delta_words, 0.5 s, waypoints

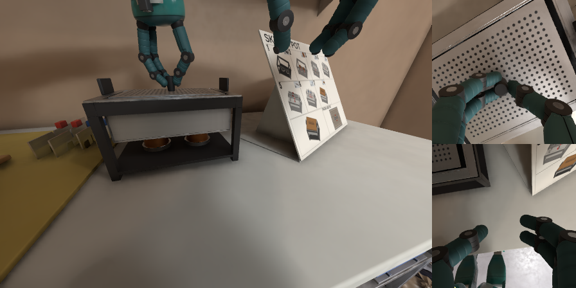R 107 -40 208, -4 98 19, 98 0 19, 40, tips 0 -29 145, 12 28 147, -12 28 147. L -95 5 335, 1 98 18, 97 3 -25, 6, tips 0 11 145, 12 -11 147, -12 -12 146. Base. Camera 176, 0 43 90, 100 0 0

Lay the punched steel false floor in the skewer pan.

R right 0 close 1t500500500i500500500m500500500 L down 12 close 6t500481490i500517493m500514494 B500500500
